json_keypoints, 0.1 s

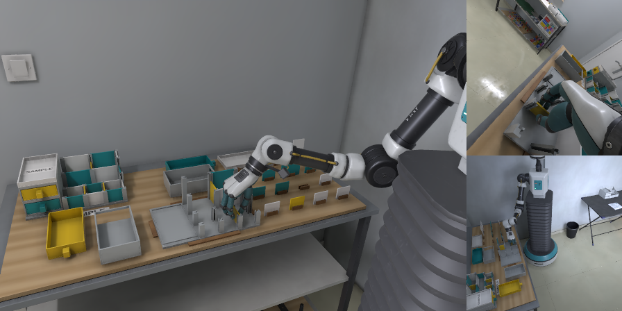R 529 -227 60, 6 -3 -100, 84 54 3, 17, tips 15 31 124, 24 63 126, 6 62 126, -10 40 63, -22 40 55. Base. Camera 535 656 692, 1 -90 -44, -100 -3 3
{"arm": {"points": [521.8, -223.5, 180.1, 513.4, -237.0, 59.8, 544.3, -217.4, 61.0], "thumb": [15.0, 31.2, 124.4], "index": [23.5, 63.0, 125.9], "middle": [6.5, 62.4, 125.5], "ring": [-9.7, 40.4, 62.6], "little": [-21.8, 39.9, 55.4]}, "base": [0.0, 0.0, 0.000]}

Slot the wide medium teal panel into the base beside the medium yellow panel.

{"arm": {"points": [521.5, -224.4, 182.4, 513.1, -238.1, 62.1, 544.1, -218.4, 63.3], "thumb": [15.0, 31.0, 124.4], "index": [23.5, 62.9, 125.8], "middle": [6.5, 62.5, 125.5], "ring": [-9.7, 40.4, 64.6], "little": [-21.5, 39.8, 56.8]}, "base": [0.2, 0.1, 0.000]}
